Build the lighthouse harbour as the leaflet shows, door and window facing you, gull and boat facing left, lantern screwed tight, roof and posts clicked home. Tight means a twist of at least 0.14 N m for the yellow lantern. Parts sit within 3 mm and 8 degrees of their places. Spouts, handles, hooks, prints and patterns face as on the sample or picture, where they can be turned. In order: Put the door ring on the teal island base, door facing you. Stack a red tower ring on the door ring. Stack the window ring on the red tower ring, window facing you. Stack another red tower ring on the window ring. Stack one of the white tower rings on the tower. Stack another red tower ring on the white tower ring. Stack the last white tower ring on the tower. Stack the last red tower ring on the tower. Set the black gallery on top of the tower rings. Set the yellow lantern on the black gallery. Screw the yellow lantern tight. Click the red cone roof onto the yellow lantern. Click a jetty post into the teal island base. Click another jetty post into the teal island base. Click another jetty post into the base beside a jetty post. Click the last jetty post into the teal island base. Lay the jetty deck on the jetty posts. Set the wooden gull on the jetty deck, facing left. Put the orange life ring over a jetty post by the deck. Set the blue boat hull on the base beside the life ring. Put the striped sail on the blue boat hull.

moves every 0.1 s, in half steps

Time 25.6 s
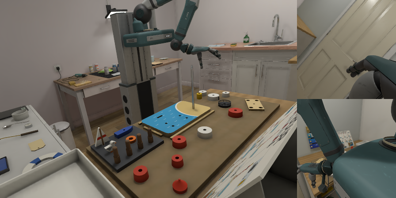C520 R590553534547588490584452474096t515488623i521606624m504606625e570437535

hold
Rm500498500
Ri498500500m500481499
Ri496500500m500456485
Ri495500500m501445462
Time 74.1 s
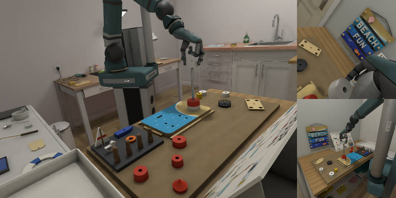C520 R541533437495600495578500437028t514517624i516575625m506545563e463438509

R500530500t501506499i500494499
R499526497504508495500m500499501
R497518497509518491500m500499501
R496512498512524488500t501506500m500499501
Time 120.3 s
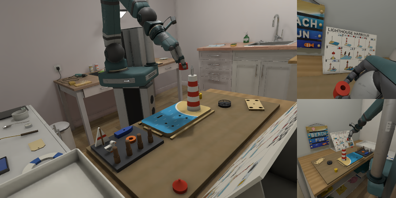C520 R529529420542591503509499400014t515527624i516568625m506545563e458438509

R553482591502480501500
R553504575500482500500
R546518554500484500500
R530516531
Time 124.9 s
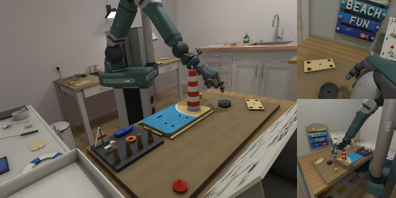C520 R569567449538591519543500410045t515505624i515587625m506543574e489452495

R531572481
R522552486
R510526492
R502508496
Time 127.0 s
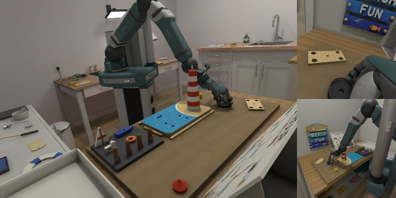C520 R579586447537591520546500411035t515512624i515579625m506543574e502466488

R497496501t501512499i501486498
R496476500m500500497
R492452498t501514499i501486499m500500497
R480432495500504500500m500500497
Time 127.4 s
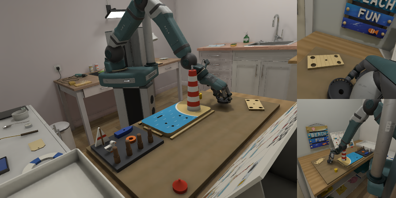C520 R578579447537591519546500411033t515512624i515577625m506544569e500463489

R465422490500506500500m500500497
R458416487500506500500i502486498m500500497
R457412489500506500500
R457412489500506500500m500500497
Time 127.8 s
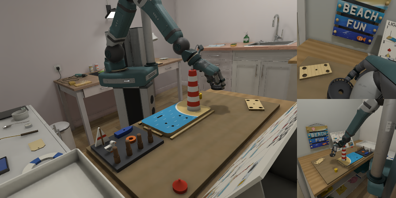C520 R570563445539591518542500409033t515512624i515577626m506544566e487451495

R455412488500508500500
R455412488500508500500
R455412488500508500500m500501498
R455412488501508503500
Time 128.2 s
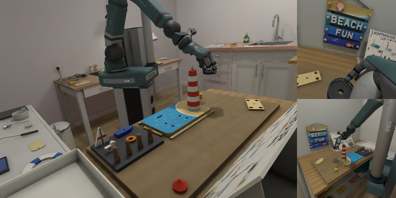C520 R560544442540590515536499407033t515512624i515577626m506544564e472442503

R451416486501508503500
R440432483500510500500
R428456480500514500500
R432482480500512500500
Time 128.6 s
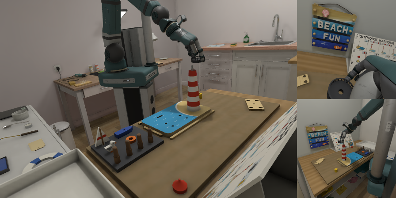C520 R546528439541590512527500404034t515512624i515577626m506545563e460437512

R446502484499510502500
R469508490
hold
hold
hold
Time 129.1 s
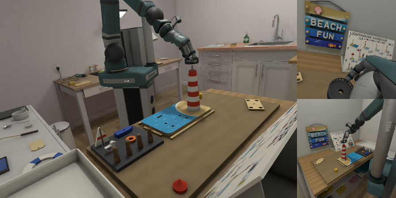C520 R540529437541591510524500403034t515512624i515577626m506545563e457437514

hold
R500504496500502500500
R501508494
R500514496
R501520498
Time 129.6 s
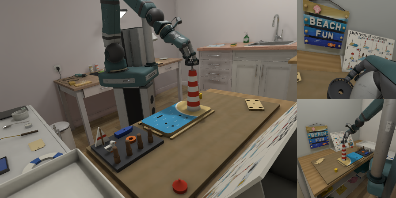C520 R540531436541591510524500403034t515512624i515577626m506545563e458437512

R500526500
R500526500
R500520500
R499512502t501511499i501490498
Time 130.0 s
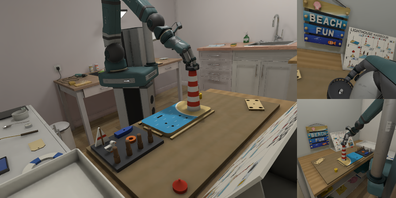C520 R540536436541591510524500403034t515512624i515577626m506545563e460438510

Rt500504500i500497500
Rt500499500i500501500
Rt500497500i500503500
Rt500495500i500505500
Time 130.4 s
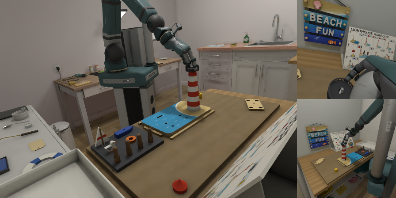C520 R540537436541591510524500403037t515510625i515579626m506545563e460438510

Rt500492500i500511500m500499505
Rt500496500i500508500m500498507
Ri500504500m500498507
Rt500501500m500500506
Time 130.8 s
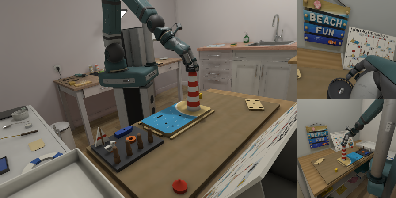C520 R540537436541591510524500403046t515505625i515589626m506542569e460438510

Ri500499500m500501504
Rm500501503
hold
hold
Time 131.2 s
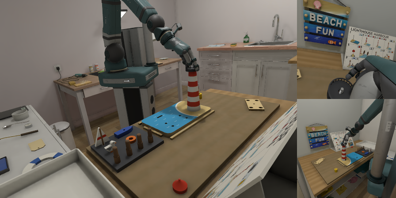C520 R540537436541591510524500403045t515505625i515588626m506543574e460438510

R503482508500494504500
R508464517498486510500t500505500i500495500
R511466525495478515500t500511500i500489500
R514476531494472517500i500489500
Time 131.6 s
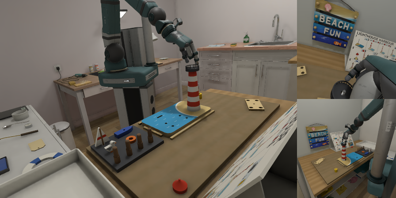C520 R541531440532594512535500406035t515512625i515580626m506543574e458437513

R518484533492470518500t500510500i500491500
R518486533490468517500t500502500
R516492536490468517500t500502500
R517498534491468516500t500503500
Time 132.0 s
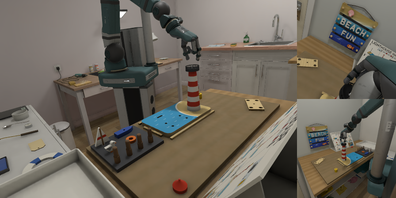C520 R544529447516598511557500418026t515518625i515574626m506543574e458437514

R517508534489468515500t500503499i500495499
R515516534489468515500t500502500i500499500
R515528535490468513500
R515536534488468512500
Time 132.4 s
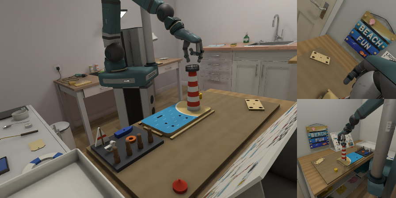C520 R547534454504600504575500434023t515520625i515573626m506543574e460437514

R515540534486466511500
R515544535486466511500
R513544535485468509500
R513544535484468506500
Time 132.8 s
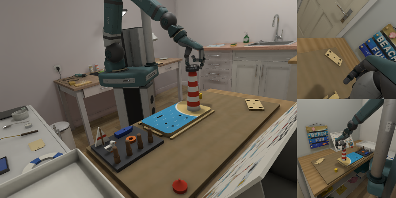C520 R549543460496600493589500454023t515520625i515573626m506543574e464438513

R512544536484468506500
R512544536484468506500
R512546536484468506500
R512546536482468505500
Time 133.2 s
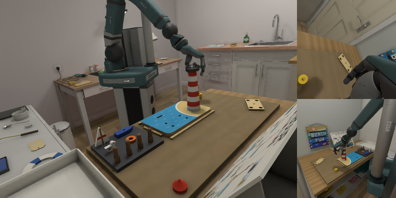C520 R552553467495598479597500478023t515520625i515573626m506543574e469439512

R512548536481468502500
R511548538481468502500
R510548540482468501500
R510550540480468500500
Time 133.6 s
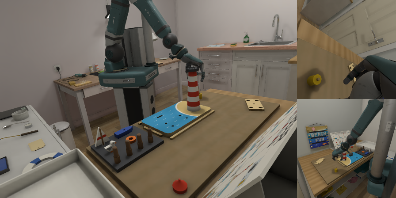C520 R554563474501593464600500502023t515520625i515573626m506543574e476442510

R510552540479468497500
R510552540481470498500
R508546535484476497500
R505536527488482497500
